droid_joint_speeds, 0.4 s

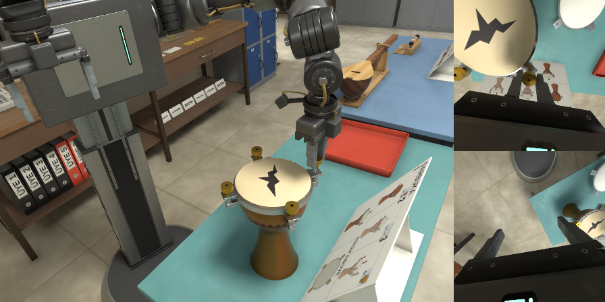R joints 136 25 -95 130 -72 41 -161, 360 -142 545, 0 0 -100, 0 100 0, 110. L joints 104 28 -116 78 -74 16 149, 609 286 324, 0 0 -100, -17 99 0, 27. Torso joints 804. Base. Camera 989 -206 780, -69 45 -57, 60 79 -10

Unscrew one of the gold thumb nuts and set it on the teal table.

[0.00, -0.02, 0.00, -0.02, 0.00, 0.00, 0.00, 0.00, 0.27, 0.23, -0.19, 0.31, 0.06, 0.09, -0.58, 0.81, -0.001, 0.000, 0.000, 0.000]
